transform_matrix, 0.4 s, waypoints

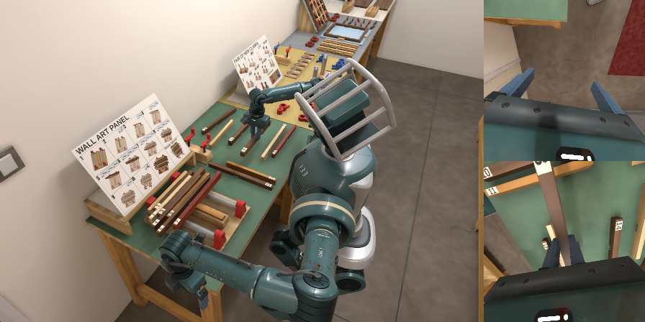R 351 -356 132, 0 0 -100, 97 -26 0, 18. L 370 448 230, 0 0 -100, -90 43 0, 110. Base. Camera 143 794 1059, 17 -71 -68, -97 -24 1
right matrix: 0.258 0.966 0.000 0.351 0.966 -0.258 0.000 -0.356 0.000 0.000 -1.000 0.132; gripper: 0.018
left matrix: -0.427 -0.904 0.000 0.370 -0.904 0.427 -0.005 0.448 0.004 -0.003 -1.000 0.230; gripper: 0.110
base: 0.000 0.000 0.000

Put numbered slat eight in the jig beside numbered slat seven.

right matrix: 0.256 0.967 0.000 0.393 0.967 -0.256 0.004 -0.217 0.004 -0.001 -1.000 0.157; gripper: 0.000
left matrix: -0.427 -0.904 0.001 0.370 -0.904 0.427 -0.006 0.448 0.005 -0.003 -1.000 0.230
